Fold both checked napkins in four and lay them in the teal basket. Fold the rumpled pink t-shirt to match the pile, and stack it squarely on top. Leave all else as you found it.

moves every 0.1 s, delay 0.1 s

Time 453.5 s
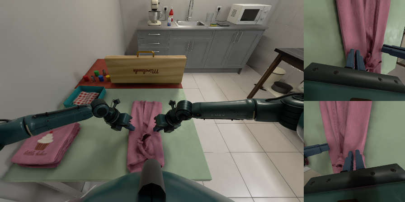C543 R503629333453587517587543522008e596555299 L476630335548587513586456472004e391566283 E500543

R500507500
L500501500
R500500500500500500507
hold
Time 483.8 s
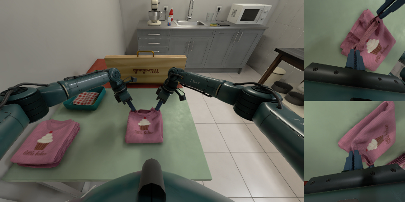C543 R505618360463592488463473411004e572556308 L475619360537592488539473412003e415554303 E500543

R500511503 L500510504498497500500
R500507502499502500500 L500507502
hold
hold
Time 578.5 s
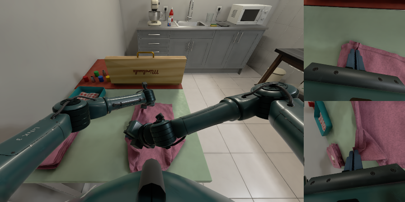C543 R474609313440571537571568483002e579552307 L485631385480577560597524501002e441566305 E500543

hold
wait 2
R496500499501498498500 L494495500499500498500
R492500498502496496500 L489490500498500495500
R489500498503496494500 L485488500497500494500
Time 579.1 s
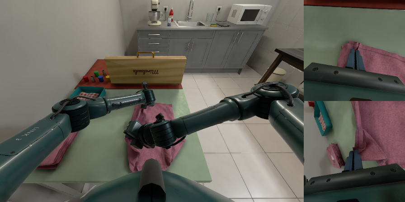C543 R474609313441572537572568485002e578551307 L484630385481578560597524501002e440565305 E500543

R490500498503497494500 L486490499497500495500
R490500497503496494500 L487491499498499495500e480492500
R489500497503496494500 L487493499498499495500
R489500498503496494500 L486495500498500495500
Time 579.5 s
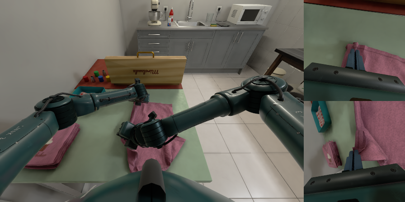C543 R469609312445575537578562492002e571548309 L478626385487581557599516501002e430563305 E500543

R489500498503496494500 L487497500497500494500
R489501499504495493500 L487500500498500495500
R488501499504493493500 L487501499498500496500
R488501499504492493500 L485503499498500497500
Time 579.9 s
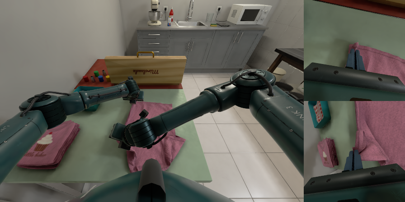C543 R465609311450578537584554500002e562544311 L473624385493584554600508501002e423562304 E500543

R488503498504493492500 L485503500498500497500
R488504498504493492500 L487504500499500497500
R488505498504493492500e476489499 L488504499499499497500
R488506499504492492500 L490504499498500497500
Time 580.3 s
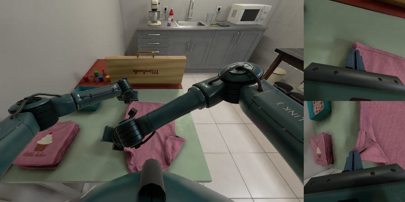C543 R460611310455581537589544512002e553540311 L467625384497585552600503501002e418562302 E500543

R487507499504492492500 L492503500498500498500
R487508499504493492500 L495502500
R487508499504493492500 L497501500
R487509499504493492500 L498501500500500499500
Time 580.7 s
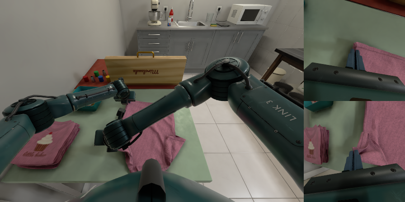C543 R454614310461584537591532525002e543537310 L463627384499587550600501501002e415563301 E500543

R487510499504493492500 L498501500
R487511499504493493500 L498501500
R487511499504492493500e481509494 Le499500499
R487511499505492492500e484517494 L499501500
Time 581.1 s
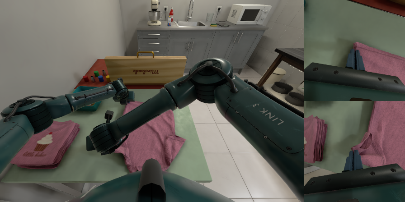C543 R449618310466586539591520536002e533537307 L462627384500587550600500501002e415563301 E500543

R487511500504493492500e484520493
R491507500502496495500e489512495
R497502500e496505498
Re500502500
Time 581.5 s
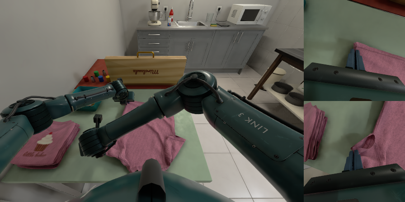C543 R444622309471587540589509545002e527544305 L462628384500587550600500501002e415563301 E500543

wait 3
R500500500
hold
hold
R501499500 L501499500
R504492500498503503500e511505504 L503497500500500501500
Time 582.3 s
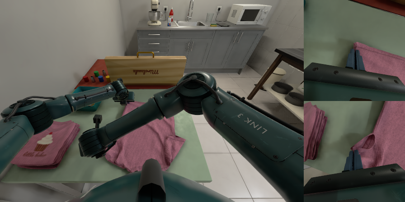C543 R444622309471587540589509545002e527544305 L462628384500587550600500501002e415563301 E500543

R507485501497507505500e518508506 L505495501501500503500
R511482502495508506500e521505507 L507495501502500503500
R512483502495508506500 L507495500502500503500
R514487502495508506500 L507496499501500503500
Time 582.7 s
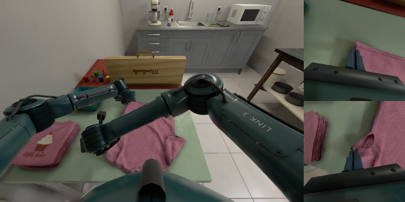C543 R446617310469587539591516538002e533546307 L464626384497586551600503501002e416562301 E500543

R516489501495509506500 L507496500501500503500
R518492502494510508500 L507498500501500503500
R520494502494511510500 L507498500502500503500
R524495502493512510500 L508499500502500503500
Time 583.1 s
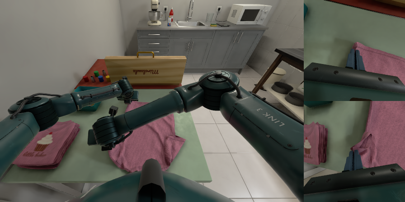C543 R453612310465587536593527524002e543546310 L467625384493585553600507501002e419562303 E500543

R527496502493512510500 L508499500501500503500
R529496503493512510500 L508499501501500502500
R529497503493512510500 L508500500501501502500
R529498502493511510500 L507501500501501503500
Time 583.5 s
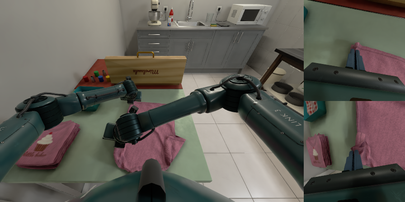C543 R464610311459584534590543504002e559549310 L470624384490583555599511501002e422562304 E500543

R527499502493511510500 L508502500501500503500
R527501502495511507500 L509503500502500503500e510498503
R526504503497510503500 L508503500502500503500
R526508503498509501500 L508503501501500503500
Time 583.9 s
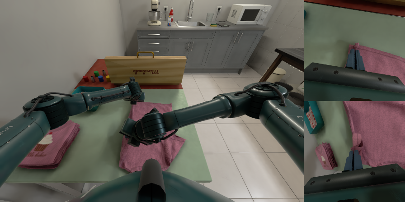C543 R476609312453582533583554485002e576553307 L474625384487582556599515501002e426562305 E500543

R526511503498509501500 L508504500501500502500
R526513502498510501500 L510505500501501502500
R524514502498510501500 L509505500501500503500
R522514502498509501500 L509506500501500503500
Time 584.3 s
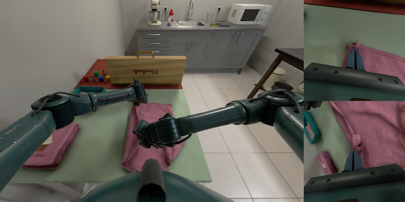C543 R487613313456582537579555472002e585557303 L477626384484580558598519501002e430563305 E500543

R519514503499509501500 L508507500502500503500
R516514502498508501500 L509507500502501503500
R515513501498508502500 L509507500
R514513502498507502500 L506505500501500501500
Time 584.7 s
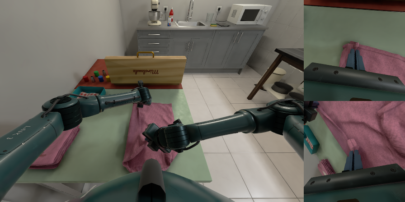C543 R495619314460582540573555461002e592561299 L481629385481578560597523501002e436564305 E500543

R512514501498507502500
R510515501497507501500
R508515501498507501500
R505509501499504501500
